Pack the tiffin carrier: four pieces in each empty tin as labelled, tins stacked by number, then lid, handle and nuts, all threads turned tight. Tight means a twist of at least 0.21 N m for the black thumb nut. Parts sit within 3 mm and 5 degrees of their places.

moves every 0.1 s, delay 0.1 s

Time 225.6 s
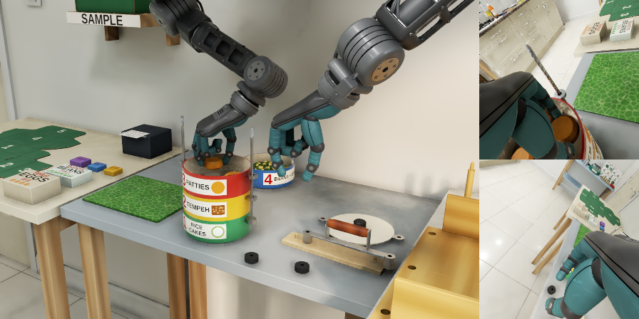C519 R521570445500600499415500552016t515525624i515569626m506543574r490541566e605457433 L484591524495599512598502522024t515481624i515427625m506456570r490460562e459515584

L500481501
L500490500
hold
hold
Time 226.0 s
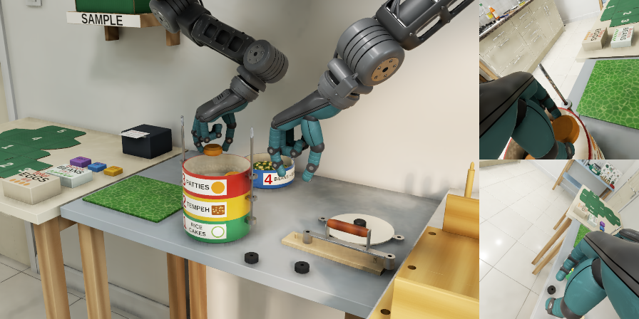C519 R521570445500600499415500552016t515525624i515569626m506543574r490541566e605457433 L484585524495599512598502522024t515481624i515427625m506456569r490460561e459514587

hold
L500508497500499500500
L500517495
L500525496500499500500
L500527499
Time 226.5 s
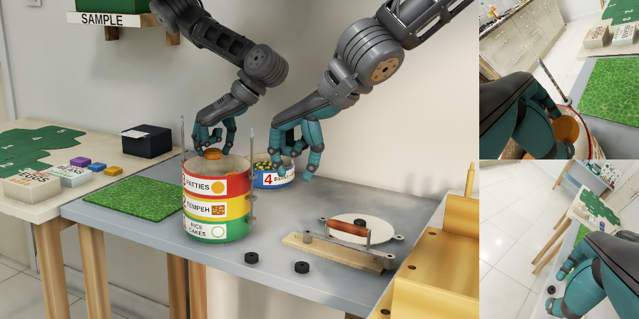C519 R521570445500600499415500552016t515525624i515569626m506543574r490541566e605457433 L484588523495599512597502523024t515481624i515427625m506456569r490460561e459515585

L500524501
L500517500
L500509500
hold
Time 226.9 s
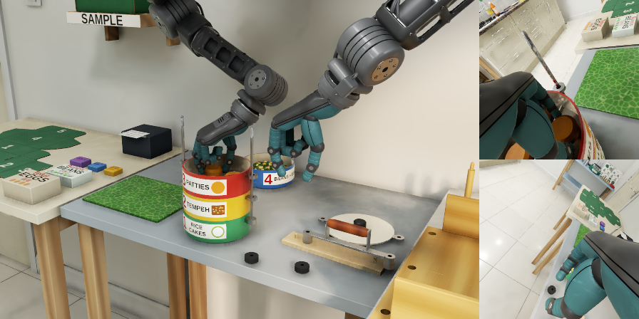C519 R521570445500600499415500552016t515525624i515569626m506543574r490541566e605457433 L484598523495599512597502523024t515481624i515427625m506456569r490460561e460517582

hold
hold
Lt500498500i501502500
Lt501500500i500501500
L500499500t500502500i500498500
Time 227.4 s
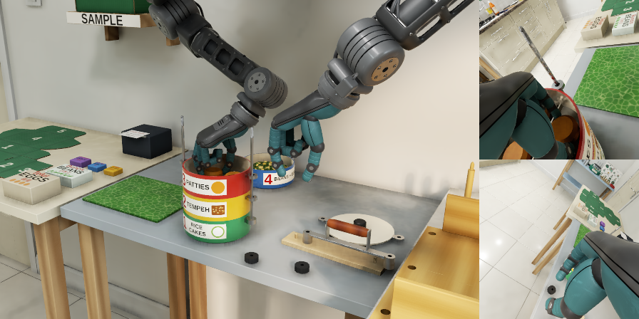C519 R521570445500600499415500552016t515525624i515569626m506543574r490541566e605457433 L484599523495599512597502523024t515481624i515426625m506456569r490460561e460517581

Lt500503500i500497500
Li500498500
Lt500501500
L500499500
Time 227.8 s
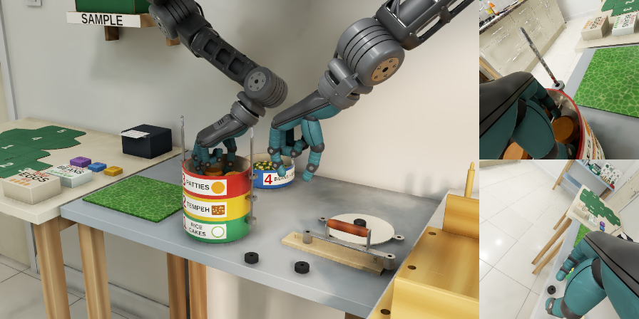C519 R521570445500600499415500552016t515525624i515569626m506543574r490541566e605457433 L484598523495599512597502523028t515483624i515424625m506456569r490460561e460517582

L500498500
L500492500i500499500m500500501r500500501
L500483500m500500503r500500503
L501474496499500500500m500500504r500500503
